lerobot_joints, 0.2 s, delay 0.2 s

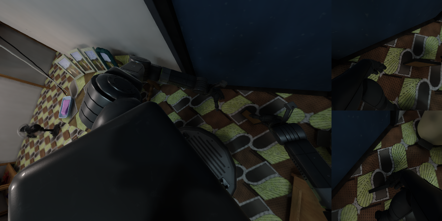R joints 61 23 -81 80 27 -48 121, 498 -8 253, -15 66 -73, 66 -48 -57, 70, tips 15 5 124, 21 89 125, 4 90 125, -12 90 121, -27 89 109. L joints 45 52 -70 99 34 -36 100, 410 174 268, -23 -66 -72, -72 -37 58, 96, tips 15 12 123, 21 -106 124, 4 -106 125, -12 -107 122, -28 -104 102. Torso joints 16. Base. Head 55 60. Camera 259 56 1001, -17 41 -90, 72 -57 -40
{"right_j1.pos": 60.8, "right_j2.pos": 23.2, "right_j3.pos": -80.8, "right_j4.pos": 80.0, "right_j5.pos": 27.4, "right_j6.pos": -48.3, "right_j7.pos": 120.6, "right_grip.pos": 72, "right_thumb_x.pos": 15.3, "right_thumb_y.pos": 4.8, "right_thumb_z.pos": 124.2, "right_index_x.pos": 20.8, "right_index_y.pos": 88.9, "right_index_z.pos": 125.3, "right_middle_x.pos": 4.2, "right_middle_y.pos": 89.7, "right_middle_z.pos": 125.1, "right_ring_x.pos": -12.2, "right_ring_y.pos": 90.3, "right_ring_z.pos": 121.4, "right_little_x.pos": -26.9, "right_little_y.pos": 89.3, "right_little_z.pos": 109.1, "left_j1.pos": 44.7, "left_j2.pos": 51.6, "left_j3.pos": -69.6, "left_j4.pos": 98.6, "left_j5.pos": 34.5, "left_j6.pos": -36.0, "left_j7.pos": 100.2, "left_grip.pos": 100, "left_thumb_x.pos": 15.5, "left_thumb_y.pos": 11.8, "left_thumb_z.pos": 123.1, "left_index_x.pos": 21.3, "left_index_y.pos": -106.1, "left_index_z.pos": 123.9, "left_middle_x.pos": 4.1, "left_middle_y.pos": -106.2, "left_middle_z.pos": 125.4, "left_ring_x.pos": -12.3, "left_ring_y.pos": -107.1, "left_ring_z.pos": 122.0, "left_little_x.pos": -28.4, "left_little_y.pos": -104.4, "left_little_z.pos": 102.2, "t1.pos": 16.2, "forward.pos": 0.0, "left.pos": 0.0, "turn_left.pos": 0.0, "pan.pos": 55.1, "tilt.pos": 60.0}

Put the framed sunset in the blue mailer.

{"right_j1.pos": 63.3, "right_j2.pos": 19.1, "right_j3.pos": -86.2, "right_j4.pos": 77.5, "right_j5.pos": 17.7, "right_j6.pos": -52.8, "right_j7.pos": 114.3, "right_grip.pos": 73, "right_thumb_x.pos": 15.3, "right_thumb_y.pos": 4.4, "right_thumb_z.pos": 124.2, "right_index_x.pos": 20.8, "right_index_y.pos": 89.1, "right_index_z.pos": 125.3, "right_middle_x.pos": 4.2, "right_middle_y.pos": 89.5, "right_middle_z.pos": 125.1, "right_ring_x.pos": -12.3, "right_ring_y.pos": 90.3, "right_ring_z.pos": 121.4, "right_little_x.pos": -27.3, "right_little_y.pos": 91.2, "right_little_z.pos": 108.4, "left_j1.pos": 43.9, "left_j2.pos": 51.6, "left_j3.pos": -71.0, "left_j4.pos": 101.0, "left_j5.pos": 20.8, "left_j6.pos": -38.9, "left_j7.pos": 94.9, "left_grip.pos": 100, "left_thumb_x.pos": 16.0, "left_thumb_y.pos": 12.2, "left_thumb_z.pos": 123.0, "left_index_x.pos": 21.3, "left_index_y.pos": -105.9, "left_index_z.pos": 124.0, "left_middle_x.pos": 4.0, "left_middle_y.pos": -106.8, "left_middle_z.pos": 125.9, "left_ring_x.pos": -12.4, "left_ring_y.pos": -107.7, "left_ring_z.pos": 121.6, "left_little_x.pos": -28.7, "left_little_y.pos": -104.9, "left_little_z.pos": 101.5, "t1.pos": 16.1, "forward.pos": 0.0, "left.pos": 0.0, "turn_left.pos": 0.0, "pan.pos": 55.0, "tilt.pos": 60.0}
